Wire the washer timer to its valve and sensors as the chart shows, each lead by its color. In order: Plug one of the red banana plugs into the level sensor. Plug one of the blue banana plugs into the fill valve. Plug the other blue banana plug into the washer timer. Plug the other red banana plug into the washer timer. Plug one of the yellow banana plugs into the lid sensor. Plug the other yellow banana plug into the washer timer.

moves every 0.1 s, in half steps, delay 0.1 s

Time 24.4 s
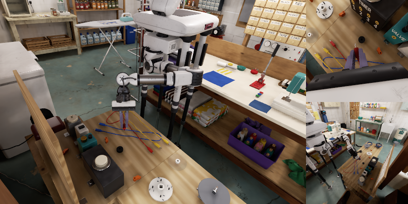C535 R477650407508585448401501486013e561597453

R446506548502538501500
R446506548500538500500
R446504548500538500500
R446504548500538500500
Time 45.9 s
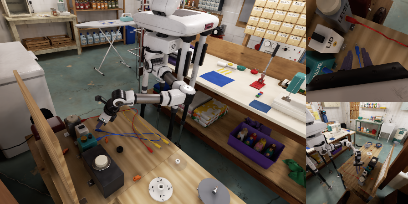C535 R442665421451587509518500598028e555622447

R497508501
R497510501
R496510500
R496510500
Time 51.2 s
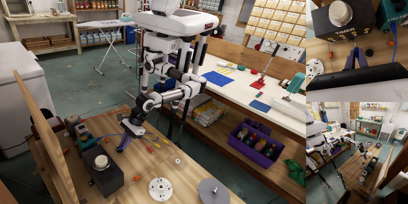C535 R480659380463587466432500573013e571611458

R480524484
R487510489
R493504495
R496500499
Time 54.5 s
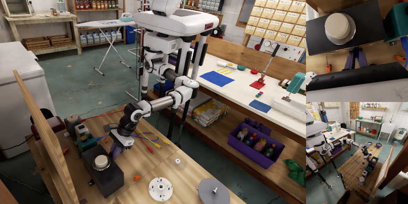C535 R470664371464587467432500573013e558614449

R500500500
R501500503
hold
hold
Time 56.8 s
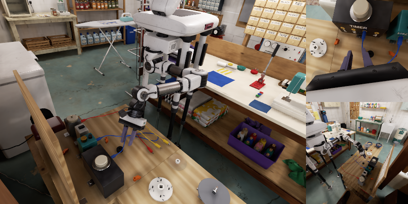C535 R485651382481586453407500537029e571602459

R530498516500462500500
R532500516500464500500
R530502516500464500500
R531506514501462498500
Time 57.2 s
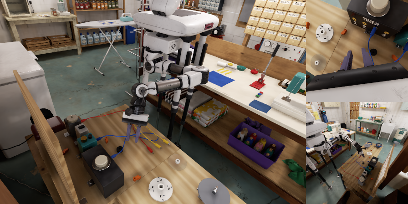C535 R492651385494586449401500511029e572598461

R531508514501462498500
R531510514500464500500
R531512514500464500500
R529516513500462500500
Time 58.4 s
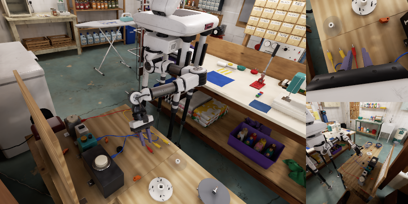C535 R509663392533585460422500438029e568599458

R518532504
R510518502500500500500
R506512502
hold
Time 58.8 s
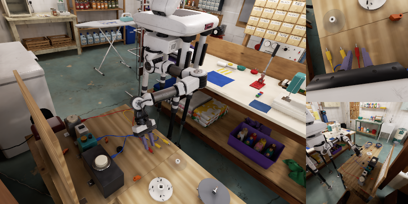C535 R513669393534586461425500434029e570602459

hold
hold
R500502500
R503506499500502500500
R503510499500504500500
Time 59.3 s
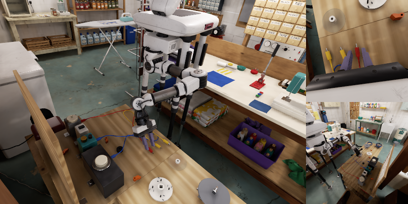C535 R513670393534586461424500435029e570603459

R503512499500506500500
R502512501500506500500
R502512501500504500500
R502512501
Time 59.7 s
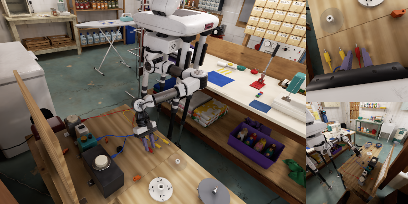C535 R513672393532586460422500438029e571604459

R501512498
R501510498
R500508500
R500508500
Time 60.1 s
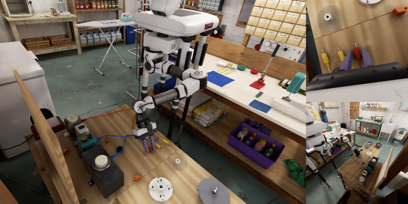C535 R514674393532586460422500438029e571605459

R500500500
hold
hold
hold
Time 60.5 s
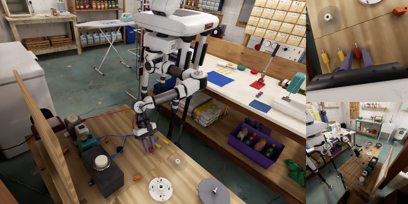C535 R514674393532586460422500438029e571605459

hold
hold
R500500500500500500471
hold
R500498500
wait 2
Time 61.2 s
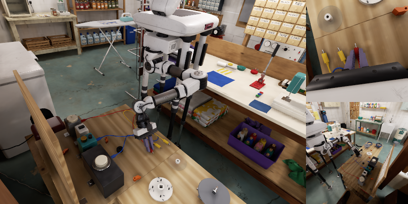C535 R514674393532586460422500438013e571605459

hold
R499490497
R498472495
R493450489500506500500
R491432484500516500500
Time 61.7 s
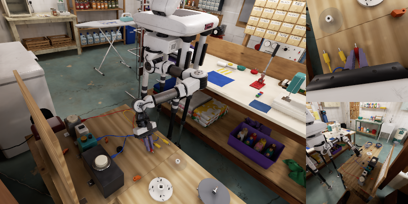C535 R513672392532586460422500438013e571603459

R490432481500528500500
R491446484500536500500
R491462484500540500500
R492468482500540500500
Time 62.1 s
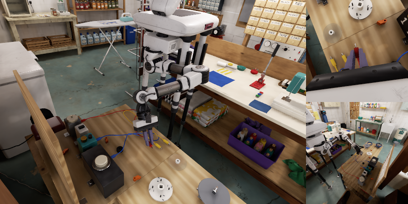C535 R511659389525586455412501453013e573597462

R491470479500540500500
R489474479500540500500
R486478475497540501500
R484484473499540502500
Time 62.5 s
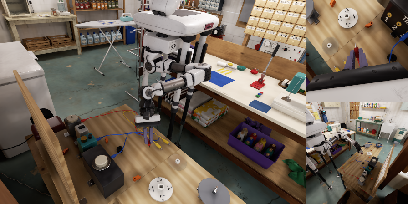C535 R509653385511586450402501480013e576596466

R485490471500540500500
R484496468500540500500
R484502468500540500500
R484506468500540500500
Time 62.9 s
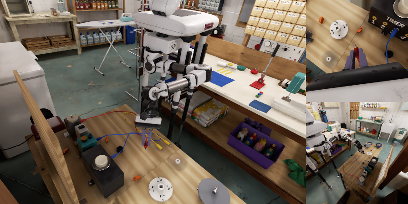C535 R506650379496586449400501509013e577598467

R483510470498540499500
R483512470497540501500
R483512470499542502500
R483514472500542500500
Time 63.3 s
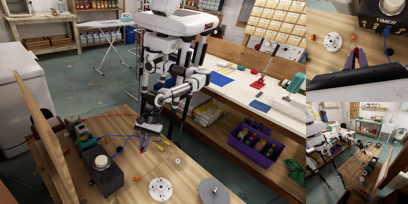C535 R503652373482586452407501537013e577604465

R482518474500540500500
R480522473500540500500
R476530472500536500500
R471540470498528499500
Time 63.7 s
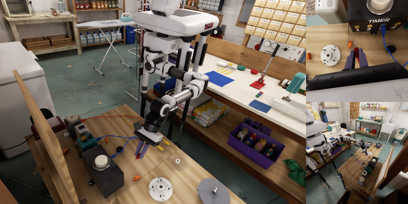C535 R499656367468586460422500562013e573610461

R469540469498518499500
R472526472
R479512482
R489504489
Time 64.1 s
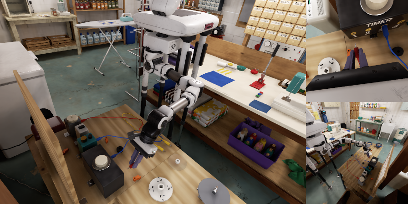C535 R493663361463586465432500573013e567616455

R496502494
R499500497
hold
hold
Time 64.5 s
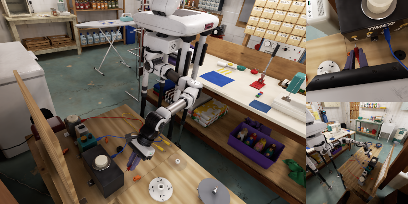C535 R491664359463586465431501573013e565616453

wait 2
R498500499
R495500496
R492500493
R490500492
R490500492
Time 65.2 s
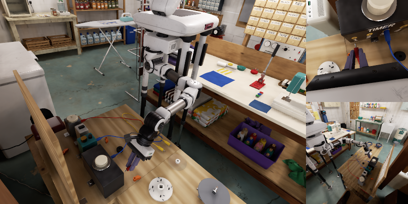C535 R491664359463586465431501573013e564616453

R490500492
R490500492
R490498492
R493498491
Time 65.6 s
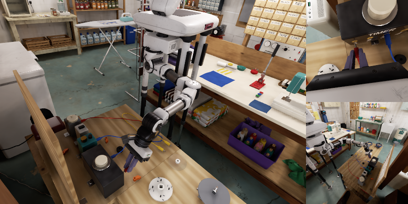C535 R488664357463586465431500573013e562616451

R493500491
R492500493
R491500490
R489500489
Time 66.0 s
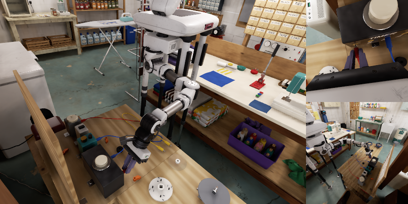C535 R487664356463586465432500573013e560616450

R487500489
R489500489
R488500487
R486500486
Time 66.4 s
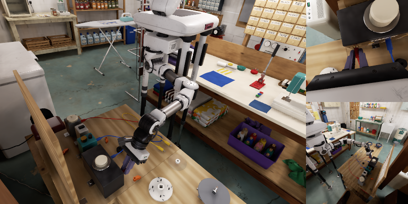C535 R486664355464587466432500573013e558616449

R486500486
R489500489
hold
R490500492
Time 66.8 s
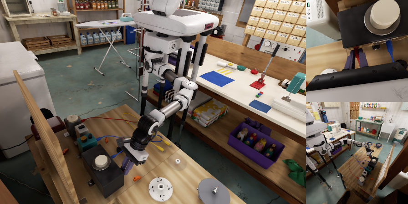C535 R485664354464587466432500573013e557616448

R495500496
R499500497
R500500500
R501500503
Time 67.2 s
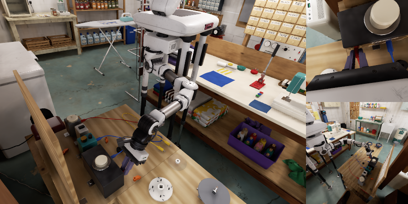C535 R485664354463586465432501573013e558616448

hold
hold
R501500503502502501515
hold
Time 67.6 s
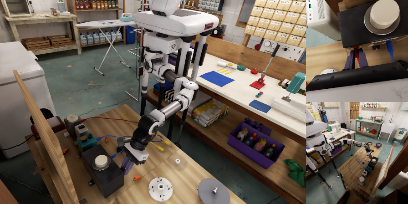C535 R485664354463586464431501573013e558616449

R501500503500500500500
hold
hold
hold
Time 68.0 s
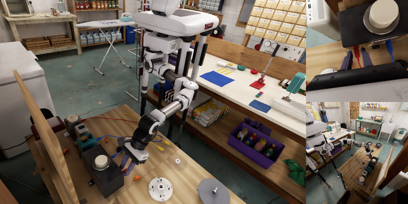C535 R485664354463586465432501573028e558616449

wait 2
R510484508
R521468518500498500500
R534454534500488500500
R540454542502478501500
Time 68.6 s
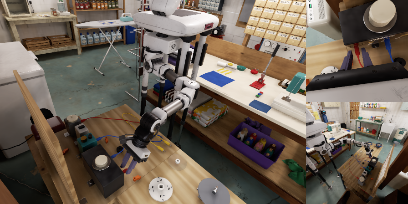C535 R487661356463586464431501573028e561614450

R538462540502470501500
R532476533500464500500
R527486531500460500500
R524488528500460500500
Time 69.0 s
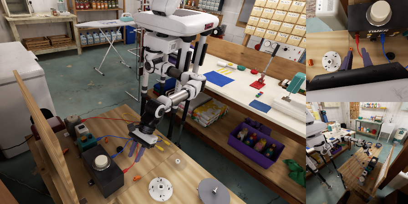C535 R495653364471586458418500557028e570607457

R524490528502460501500
R526494529502460501500
R526498529500460500500
R526498529500460500500
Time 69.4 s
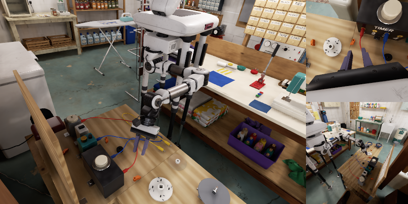C535 R500651370484586451405500531028e573601462

R523498530500460500500
R523500530503460499500
R526502529503460499500
R526504529500460500500
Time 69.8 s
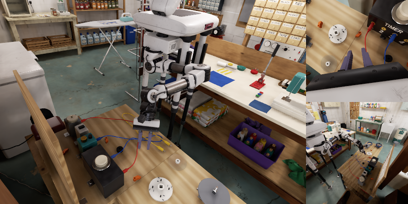C535 R505651376499586449400500503028e574596464

R526506529500460500500
R526506529500462500500
R524508528502460501500
R524512526502460501500
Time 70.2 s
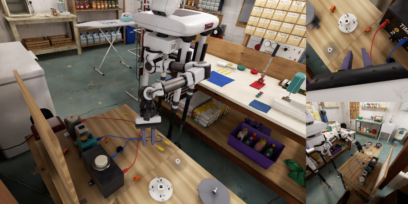C535 R510651382513586450403500474028e574593465

R524514526501460498500
R524516526501460498500
R525518524500460500500
R523520524500460500500
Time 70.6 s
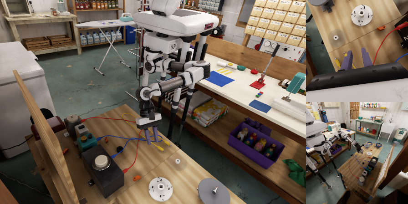C535 R516654388527586456415500448028e573592464

R524524522500460500500
R526530522502462501500
R530540524502466501500
R530548524500474500500
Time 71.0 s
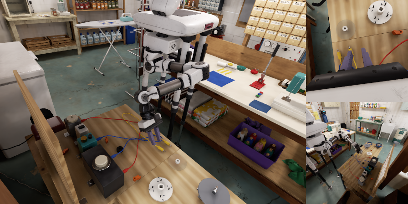C535 R521659392538586465433500426028e572593462

R523544517500484500500
R517534511
R509522505
R506512502
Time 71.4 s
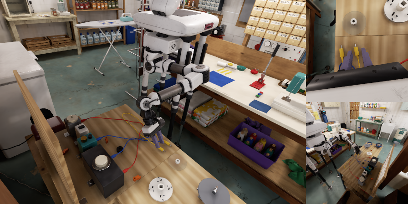C535 R526668396542586471443500418028e573598463

R502504501
hold
hold
R500502500
R503506499
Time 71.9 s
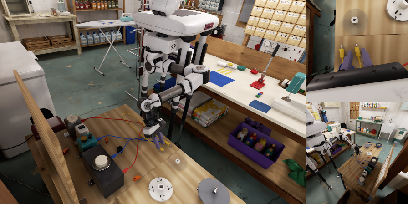C535 R526669396542586471443500418028e574598463

R503510499
R503512499500498500500
R503512499
R503510499
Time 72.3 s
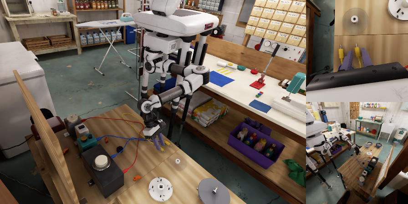C535 R527671396542586471444500417028e574599463

R503510499
R500512500
R500512500
R500508500
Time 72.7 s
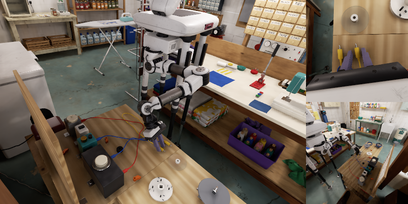C535 R527674396542586471444500417028e574600463

R500506500
R500506500
R500500500
hold
hold
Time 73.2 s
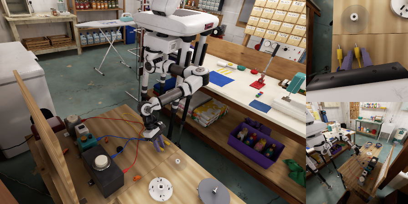C535 R527674396542586471444500417028e574601462

hold
hold
hold
R500500500500500500472
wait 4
R500498500
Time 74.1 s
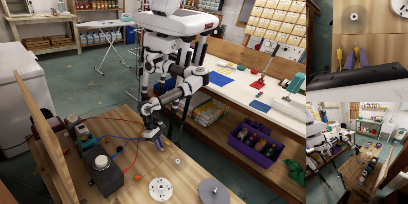C535 R527674396542586471444500417013e574601463

hold
R497486501
R493468502
R483440506500504500500
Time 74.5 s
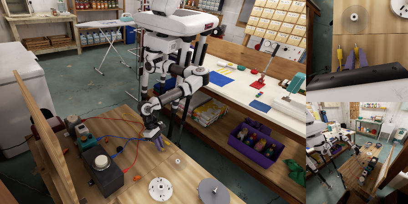C535 R527673396542586471444500417013e574600463

R472418511501508498500
R460414515501520498500
R448426519500530500500
R444448520500538500500
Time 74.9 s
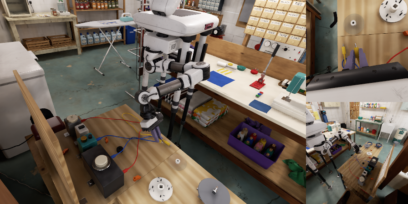C535 R522658398540586468438500422013e573592464

R444466520500540500500
R446480520500540500500
R443488521500540500500
R443496521500540500500
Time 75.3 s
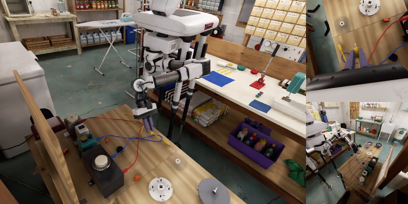C535 R510650402530586458419500442013e572588465

R441502521502538501500
R441504521502538501500
R440504523500540500500
R442504523500540500500
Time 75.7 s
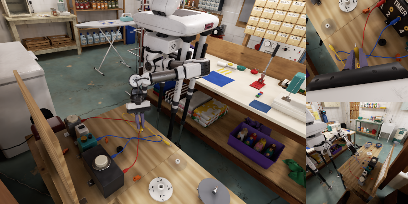C535 R498650406518586452406501466013e571588464

R443504521499540502500
R441504521501540503500
R441504521500540500500
R442504523500540500500
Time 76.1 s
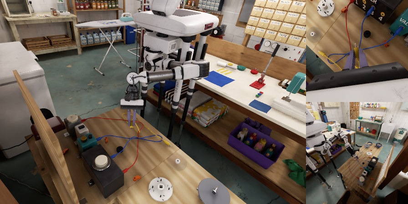C535 R486651411503586449400500495013e571590463

R443504521500540500500
R443504521500540500500
R440504523500540500500
R440504523502540501500
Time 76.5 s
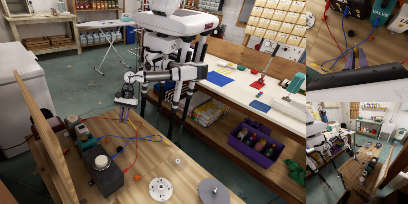C535 R474651415489586450403501524013e568592460

R443504521502538501500
R442506519499540502500
R440508518499540502500
R432516517500540500500
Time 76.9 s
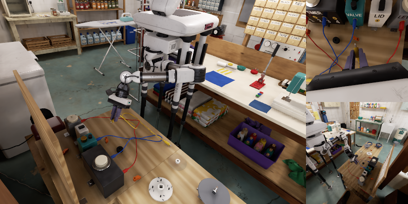C535 R461653420475586456413501550013e565595456

R422526514500538500500
R425540500500528500500
R439548480500516500500
R457542471500508500500
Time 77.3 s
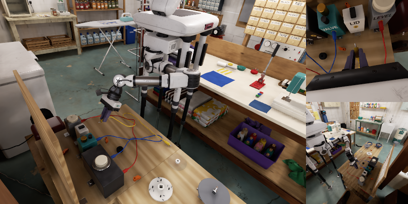C535 R446658422465586464429501571013e556599449

R470526476
R483512483499500502500
R491504490
R496500494
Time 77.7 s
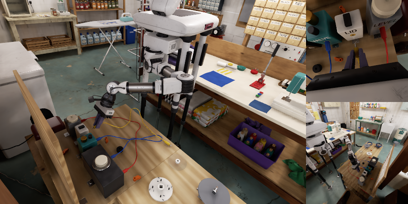C535 R439664417463586465432501573013e550604445

hold
hold
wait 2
R498500499
R495500496
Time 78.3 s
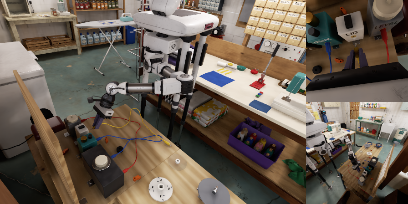C535 R439664416463586465432500573013e549604444

R494500493
R492500493
R492500493
R492500493
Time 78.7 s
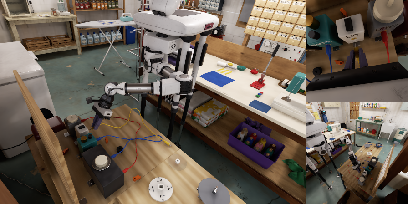C535 R437664415463586465432500573013e548604444

R492500493
R492498493
R492500493
R494500493
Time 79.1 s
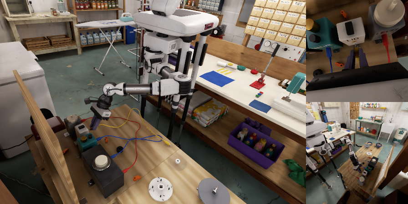C535 R436664413463586465432500573013e546604443

R496500494
R496498494
R495500496
R500500500500500500500
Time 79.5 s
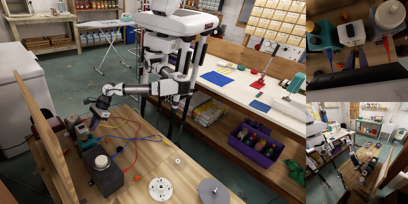C535 R435664412463586465432500573013e545604443

hold
hold
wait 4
R497500497
R494500493
